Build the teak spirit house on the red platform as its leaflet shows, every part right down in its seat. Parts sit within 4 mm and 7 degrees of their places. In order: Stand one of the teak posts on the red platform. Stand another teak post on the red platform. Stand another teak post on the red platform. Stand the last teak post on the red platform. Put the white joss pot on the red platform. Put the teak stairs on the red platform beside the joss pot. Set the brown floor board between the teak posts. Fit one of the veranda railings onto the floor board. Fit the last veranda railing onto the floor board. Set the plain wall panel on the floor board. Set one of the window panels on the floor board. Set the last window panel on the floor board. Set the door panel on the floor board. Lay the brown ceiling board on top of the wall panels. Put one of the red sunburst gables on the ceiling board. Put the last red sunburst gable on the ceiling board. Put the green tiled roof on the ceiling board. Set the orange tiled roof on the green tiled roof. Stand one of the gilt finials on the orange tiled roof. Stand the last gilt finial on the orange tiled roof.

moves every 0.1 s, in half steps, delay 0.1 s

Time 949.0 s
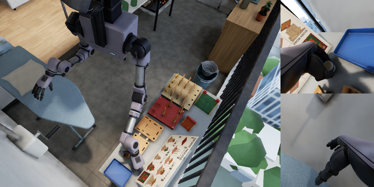C558 R355778415474591469468461414096t515488623i526605624m505606625r484606622l460602603e413770517 L514841310500600500458500591027t515478625i522436625m505436626r489460566l473462559e517767409

L500496500t501485497i499507498m500504498
L502478504500496500500i499508498m500506498r500500497l500500498
L505460512500490500500i499509498r500500497l500500498
L511452535500482500500t502486497l500500498
L517454558500476500500t502484496i499510497m500507497r500500497l500500498
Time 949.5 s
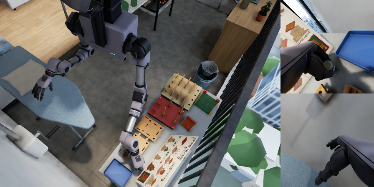C558 R355778415474591469468461414096t515488623i526605624m505606625r484606622l460602603e413770517 L515835312500600500453500588025t514476624i522436626m505435625r489460561l473462556e519769414

L523460580500472500500t503482495m500508497l500500498
L528468593500470500500t503481495i499511497r500499497l500499498
L532478601502468500500r500499497l500499498
L532486601502468500500l500499498
L531490603502468500500
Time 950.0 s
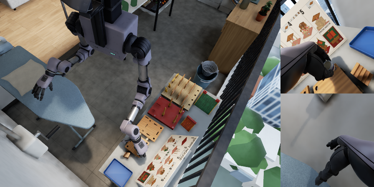C558 R355778415474591469468461414096t515488623i526605624m505606625r484606622l460602603e413770517 L522826335500600500431500573025t515476624i522436626m505436625r488459557l473461553e528772435

L531494605502468500500r500499499l500499499
L533498603502468500500
L534502599502468500500
L534506601502466498500
L534508601502468498500
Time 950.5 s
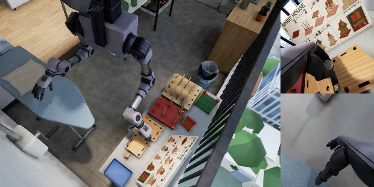C558 R355778415474591469468461414096t515488623i526605624m505606625r484606622l460602603e413770517 L531825363499600500413500549025t515476624i522436626m505436625r488458556l472460551e535771455

L533512603502468500500
L536512599500468500500
L536514599500468500500
L534514599502468500500
L534514599502468500500
